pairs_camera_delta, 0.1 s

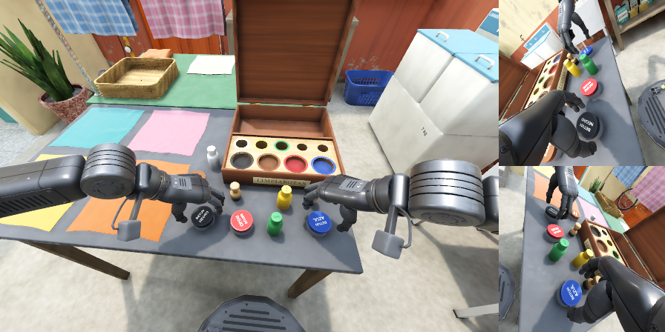R 173 113 445, 1 64 77, -70 -54 46, 68, tips 15 5 124, 24 88 126, 6 88 125, -10 40 66, -22 39 59. L -119 117 475, 1 64 77, -94 26 -21, 68, tips 15 -5 124, 24 -88 126, 6 -88 125, -10 -40 66, -22 -39 59. Base. Head 5 42. Camera 1283, -1 -64 -76

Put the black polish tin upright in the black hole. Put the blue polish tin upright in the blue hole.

R: position x=+0 y=+13 z=+15 rotation rx=+0.1 ry=+0.0 rz=+0.0 grip=+1 thumb thumb_x=+0 thumb_y=+0 thumb_z=+0 index index_x=+0 index_y=+0 index_z=+0 middle middle_x=+0 middle_y=+0 middle_z=+0 ring ring_x=+0 ring_y=+1 ring_z=+0 little little_x=+0 little_y=+0 little_z=+0 | L: position x=+0 y=+6 z=+7 rotation rx=+0.1 ry=+0.0 rz=+0.0 grip=-1 thumb thumb_x=+0 thumb_y=+0 thumb_z=+0 index index_x=+0 index_y=+0 index_z=+0 ring ring_x=+0 ring_y=+0 ring_z=-1 little little_x=+1 little_y=+0 little_z=+0 | base forward=+0 left=+0 turn_left=+0.0
